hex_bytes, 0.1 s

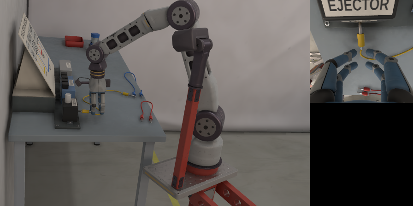R -152 697 1564, 6 100 2, -24 0 97, 20, tips 18 -18 147, 18 19 147, -18 18 147, -18 -18 147. Base. Camera 1596, 5 38 93, 99 -13 0

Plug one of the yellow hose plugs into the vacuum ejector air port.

8508078047FC7D8800D74800800800800800800800800800800800800800800800
